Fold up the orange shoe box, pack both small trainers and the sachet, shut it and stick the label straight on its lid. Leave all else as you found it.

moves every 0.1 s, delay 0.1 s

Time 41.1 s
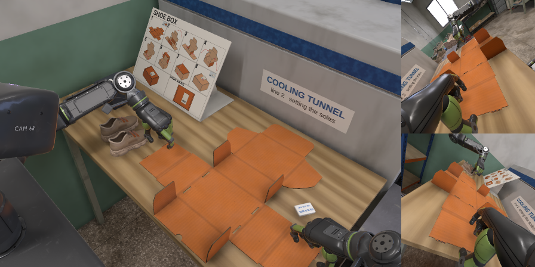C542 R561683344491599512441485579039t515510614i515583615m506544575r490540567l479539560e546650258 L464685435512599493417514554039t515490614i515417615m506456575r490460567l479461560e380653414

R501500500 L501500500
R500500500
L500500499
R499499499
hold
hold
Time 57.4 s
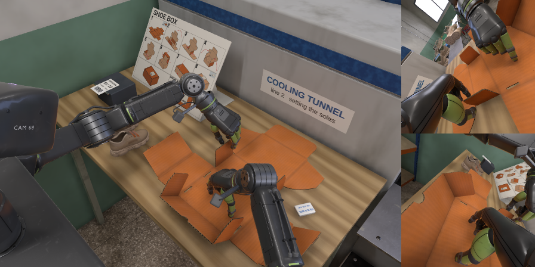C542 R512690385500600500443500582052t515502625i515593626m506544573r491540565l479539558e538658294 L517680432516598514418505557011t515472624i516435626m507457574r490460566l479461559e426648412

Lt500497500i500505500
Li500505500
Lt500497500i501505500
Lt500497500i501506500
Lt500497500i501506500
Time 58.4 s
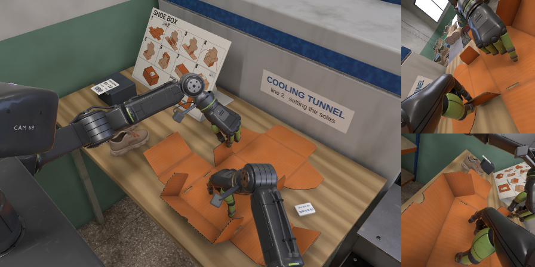C542 R512690385500600500443500582052t515502625i515593626m506544573r491540565l479539558e538658294 L517680432516598514418505557000t515464625i517448625m507457574r490460566l479461559e426648412

Lt501485494i503517493m500500497r500500497l501500497
Lt502479492i504522490
Lt502480492m500500497r500500497l501499497
L498496496500500499500m500500497r500500497l501499497
L494490490501500497500i504520491m500500497r500500497
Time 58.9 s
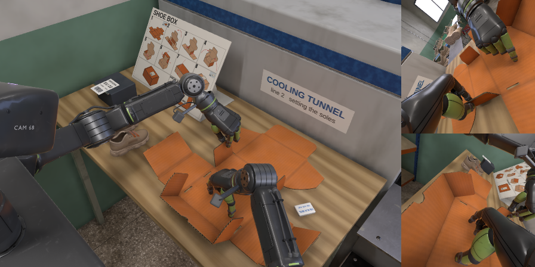C542 R512690385500600500443500582052t515502625i515593626m506544573r491540565l479539558e538658294 L517680432516598514418505557000t515462624i517450625m507457570r490460562l479461556e426648412

L489486485501501496500t503480492m500500497r500500497l500500498
L485486484501501496500e477505506
L484488484501501495500i504520490m500500497r500499497l500500498
L483489483501501495500
L483492482501501496500t504480492m500500497l500499499
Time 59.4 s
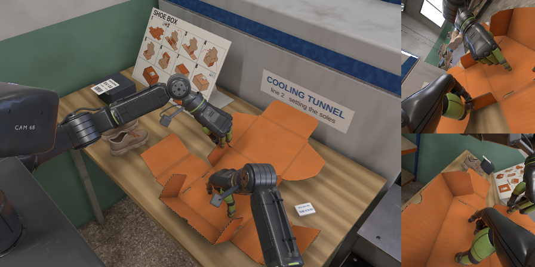C542 R512690385500600500443500582052t515502625i516594626m506544573r491540565l479539558e538658294 L511675425524596517419510558000t514462624i517450625m507457566r490459558l479460553e415651414

L483495481501501496500m500499498r499499499l500499499
L483499481501501495500
L483502481500502495500
L483506482500502496500m500499499r500499499l500499499
L484510483500501497500
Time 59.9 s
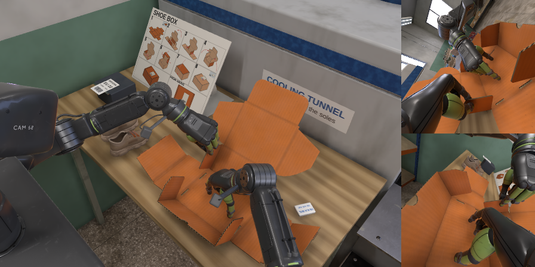C542 R512690385500600500443500582053t516501625i516595626m506544573r491540565l479539558e538658294 L503673417533593518421516560000t514462624i517450625m507456563r490458557l478459551e402657414

L485515483500501498500
L486518485500501498500
L490517490
L496512496t506482493
L500508499
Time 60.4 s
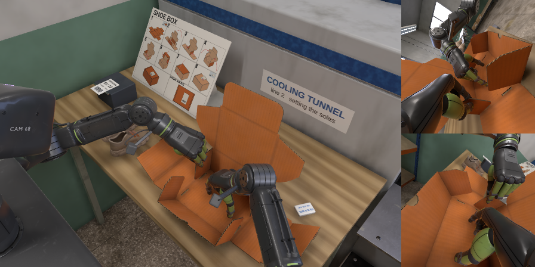C542 R511690385500600500443500582053t515501625i516595626m506544573r491540565l479539558e538658294 L496678409539590519423520561000t513461623i517449625m507455562r490457556l478458551e391661411

hold
hold
hold
L499508499500499502500
L496509497500498501500
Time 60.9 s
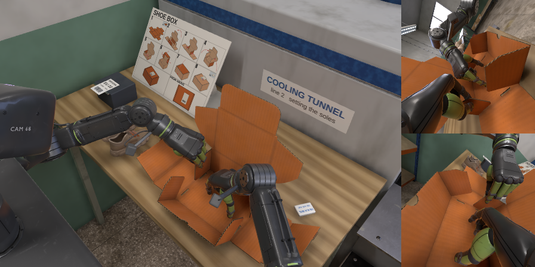C542 R512690385500600500443500582053t516501625i516595626m506544573r491540565l479539558e538658294 L496678409539590519423520561000t513461623i517449625m507455562r490457556l478458551e390661411

L494510496500497501500
L493508496500497501500
L493508495499497502500t507483493
L492509493499497502500
L493509494499498502500
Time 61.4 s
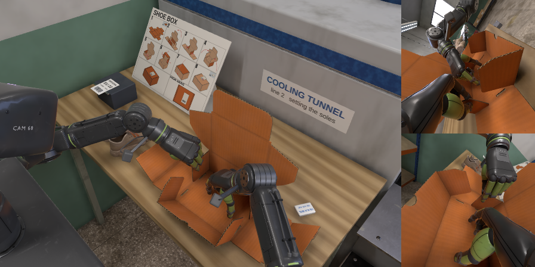C542 R512690385500600500443500582053t517501625i516595626m506544573r491540565l479539558e538658294 L493680407538590521420520557000t512460623i517448625m507455562r490457556l478458551e386662410

Lt510484494i505522489
hold
hold
R499488495500497501500t498499500e505493498 Li505522490
R496467492501494501500t498496500i498502500m500500501l500500501
R495450491503494502500t499493500i499506500r500500501
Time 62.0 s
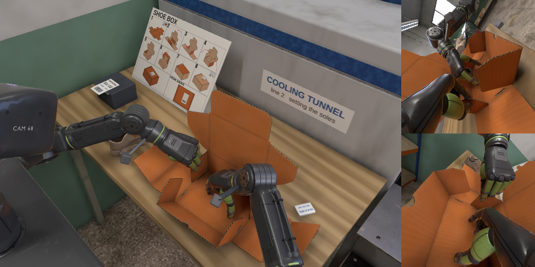C542 R511689384500600499441500581054t516500625i516594626m506544573r491540565l479539558e539657294 L492680407538590522420521556000t512459623i517448625m507455562r490457556l478458551e385662409

R495449488503495502500t500493500i500507500m500500501l500500501 Lt511485495
R497451485504495503500m500500501
R499456481504496504500
R501472469503496504500 L499508499
R500488456502495503500
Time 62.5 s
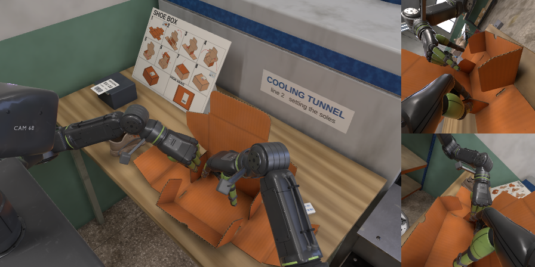C542 R509663377495600506434492575065t515492624i515600625m506544574r491540566l479539559e544648292 L492680406538590522420521556000t513460623i517448625m507455562r490457556l478458551e384662409

R500496448503494503500
R501497448503494504500
R501497449502494504500 Lt511484493i504521490
R500497448502494504500
R499498448503494504500
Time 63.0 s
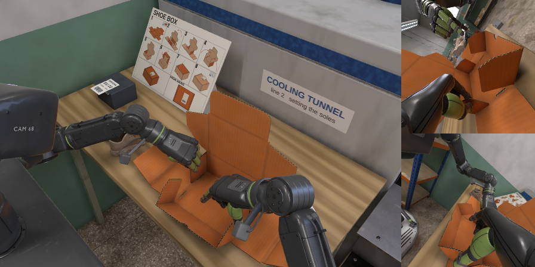C542 R509659352489599511428484567065t515492624i515600625m506544574r491540566l479539559e547650268 L492680406538590522420520556000t513460623i517449625m507455562r490457556l478458551e384662409

R500498452503494503500
R500498470501496502500
hold
R499500500
hold
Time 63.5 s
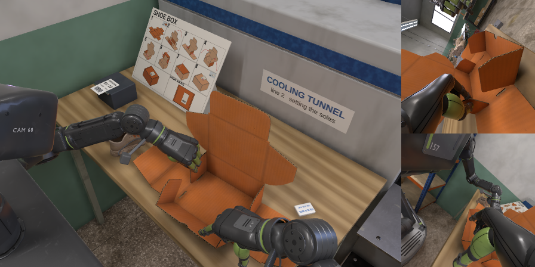C542 R509659333484598513423479561065t515492624i515600625m506544574r491540566l479539559e545647247 L492680406538590522419520556000t513460623i517449625m507455562r490457556l478458551e385662409

hold
hold
R500500499
hold
R500500500
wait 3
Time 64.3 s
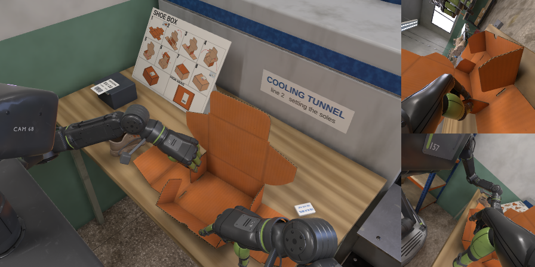C542 R509659333483598513423479561065t515492624i515600625m506544574r491540566l479539559e545647247 L492680406538590522420520556000t513460623i517449625m507455562r490457556l478458551e385662409

Rt505503501i500504499m500500501
Rt533523501i502511496m500499515r499499507l500500501
Rt556552488i506526487m498529545r498507532l499500516
Rt551576468i509537475m497582543r494547553l492522540
Rt514583454i509527480m499601512r493592532l483565536
Rt487560463m501573484r495589499l481579507
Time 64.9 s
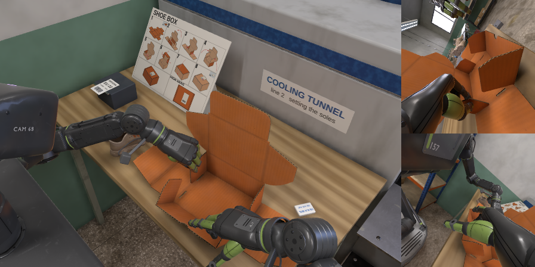C542 R509659333483598513423479561046t579556603i523634607m503599627r486567616l476550593e545647247 L492680406538590522420520556000t513460623i517449625m507455562r490457556l478458551e385662409

Ri502505495m501528483r499551481l486555486
Rt486512494i501504496m500509491l498522484
Rt492505498m500506493r499508493l501507493
R496508497502500502500i500502497m500505495r499506494e497498488
R488523491505500506500e489502472
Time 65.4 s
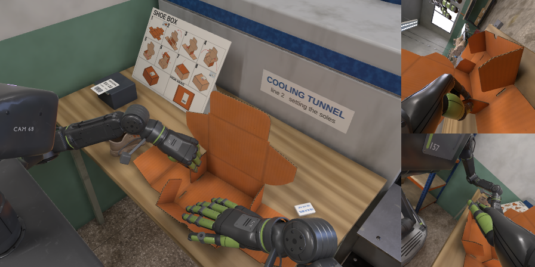C542 R509659333483598513423478561030t557603575i527644597m504652603r483642601l460622586e545647247 L492680406538590522420520556000t513460623i517449625m507455562r490457556l478458551e385662409

R483534486507500509500e482507463
R481537485508500510500i500501498
R482537486508500510500
R482536488508500510500
R491532496506500507500
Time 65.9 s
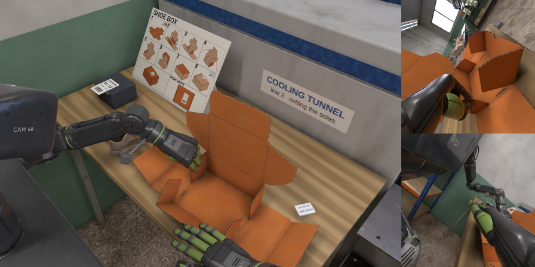C542 R500677327467591526429458556029t556604575i526641600m504653602r482644598l460622585e536650231 L492680406538590522420520556000t513460623i517449625m507455562r490457556l478458551e385662409

R504525510
R514515519
R517505523
R518500523
R517499522
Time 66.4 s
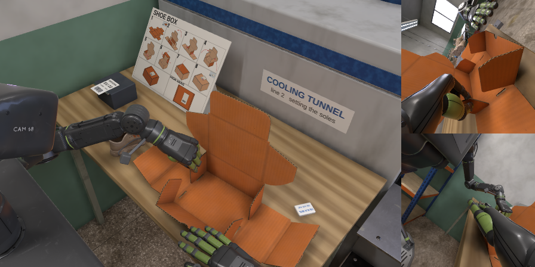C542 R504687334463588529431453554029t556604575i526641600m504653602r482644598l460622585e533659234 L492680406538590522420520556000t513460623i517449625m507455562r490457556l478458551e385662409

R517499522
R517499522
R516500523
R515501523
R513502524
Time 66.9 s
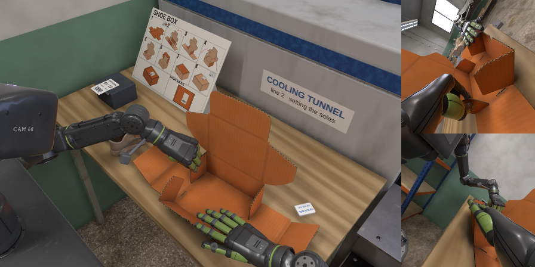C542 R513686346463588529431453554029t556604575i526641600m504653602r482644598l460623585e536664248 L492680406538590522420520556000t513460623i517449625m507455562r490457556l478458551e385662409

R512503525
R511503525
R511503526
R511503526499500501500
R512503526497500502500t499500500e504496532
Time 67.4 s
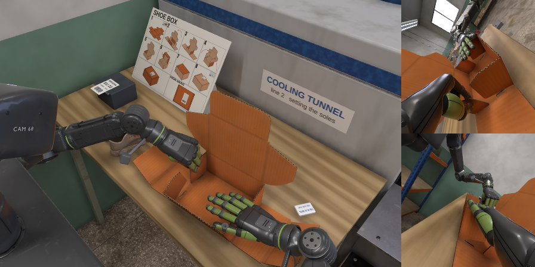C542 R520687360462588529431452554028t557604573i526641600m504653602r482645598l460623585e537666263 L492680406538590522420520556000t513460623i517449625m507455562r490457556l478458551e385662409

R511505523495498502500
R508506516495495503500t497500502
R505508507494492504500
R502510498492490504500t497499503
R500509495493491503500t497499503
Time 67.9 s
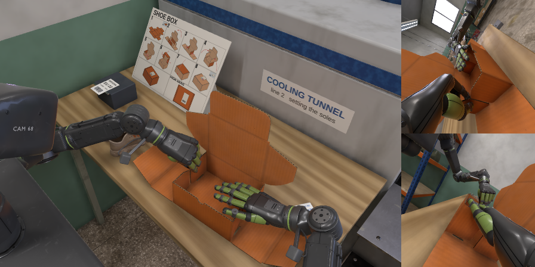C542 R524689368454587517429452552028t557604572i526641600m504653602r482645598l460623585e538664280 L492680406538590522420520556000t513460623i517449625m507455562r490457556l478458551e385662409

R500508495t497499504
Rt497499504
hold
Rt499499503
Rt499499503 L498507500t506492498i502511496
L498506500t500501500i500501500
Rt499498504 L499504500t500502500i500498500
